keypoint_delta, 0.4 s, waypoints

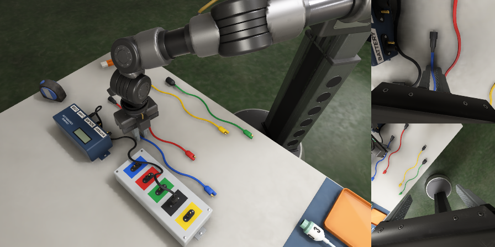R 33 323 726, 0 100 0, -22 0 98, 110. L -115 647 438, 0 100 0, 80 0 61, 14. Camera 660, 3 80 60, 100 -3 0

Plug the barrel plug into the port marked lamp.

R500500500 L510450500500500500500500500
